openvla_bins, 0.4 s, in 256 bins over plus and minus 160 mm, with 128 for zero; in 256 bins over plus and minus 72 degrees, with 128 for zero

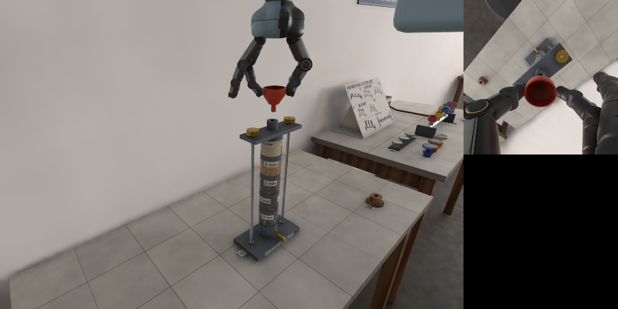R 100 -159 614, 2 91 42, -100 -2 9, 49, tips 0 -38 175, 30 95 176, 0 35 178, -30 95 176. Base. Camera 568, -2 -91 -42

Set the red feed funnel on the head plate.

129 143 134 128 127 129 58 128 128 128 128 128 128 128 128 128 128 128 128 128 128 128
